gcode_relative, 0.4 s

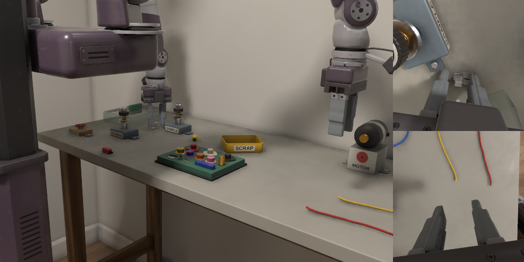R 297 -543 159, 0 0 -100, -100 2 0, 40. L 450 128 21, -1 0 -100, -85 53 1, 31. Base. Camera -479 -793 356, 75 60 -27, 63 -78 2

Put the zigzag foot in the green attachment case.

T2 G91 G1 X0.2 Y-0.4 Z0.1 A0.0 B0.0 C0.0 S0.0
